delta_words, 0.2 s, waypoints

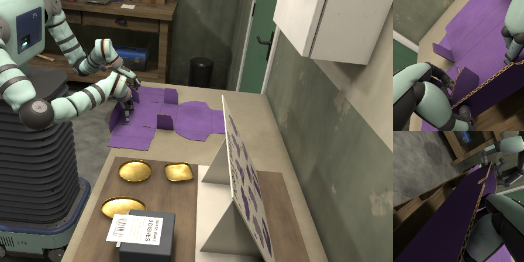R -204 646 1129, 25 97 1, 2 -2 100, 60, tips 13 -10 101, 13 87 104, 5 37 62. L -232 605 1259, 0 100 0, -99 0 -12, 15, tips 14 -20 91, 14 -59 92, 5 -36 62. Base. Camera 657, 5 53 85, 99 -10 0

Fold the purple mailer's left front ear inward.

R down 12 near 2 tipnear 1 close 15t502504501i506487503m500499500 L right 1 down 2 near 19 cw 3 close 1t499500499i501504498m500500501 B500500500
